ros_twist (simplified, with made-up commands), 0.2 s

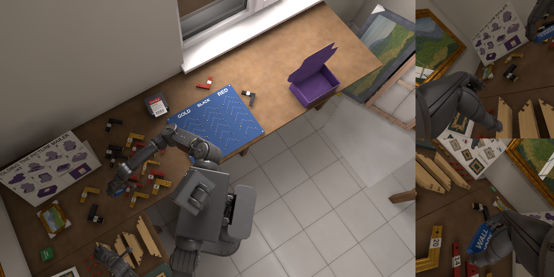R 522 -17 865, 1 0 -100, 67 74 1, 60, tips 14 3 105, 18 76 105, 3 76 105, -11 76 102, -22 69 93. L 468 274 930, 20 -5 -98, -95 25 -21, 75, tips 13 4 105, 18 -83 105, 3 -82 105, -10 -83 102, -23 -83 88. Base. Camera -1 122 2444, 7 -31 -95, -98 -20 -1

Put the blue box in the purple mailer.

right_twist: {linear: {x: -0.170, y: -0.147, z: 0.080}, angular: {x: 0.01, y: -0.01, z: 0.48}}
right_gripper: {position: 0.045}
right_thumb: {thumb_x: 0.000, thumb_y: 0.000, thumb_z: 0.000}
right_index: {index_x: 0.000, index_y: 0.000, index_z: 0.000}
right_middle: {middle_x: 0.000, middle_y: 0.000, middle_z: 0.000}
right_ring: {ring_x: 0.000, ring_y: 0.000, ring_z: 0.000}
right_little: {little_x: 0.000, little_y: 0.000, little_z: 0.000}
left_twist: {linear: {x: -0.001, y: -0.002, z: 0.001}, angular: {x: 0.00, y: 0.00, z: 0.00}}
left_gripper: {position: 0.074}
left_thumb: {thumb_x: 0.000, thumb_y: 0.000, thumb_z: 0.000}
left_index: {index_x: 0.000, index_y: 0.000, index_z: 0.000}
left_middle: {middle_x: 0.000, middle_y: 0.000, middle_z: 0.000}
left_ring: {ring_x: 0.000, ring_y: 0.000, ring_z: 0.000}
left_little: {little_x: 0.000, little_y: 0.000, little_z: 0.000}
cmd_vel: {linear: {x: 0.000, y: 0.000}, angular: {z: 0.00}}
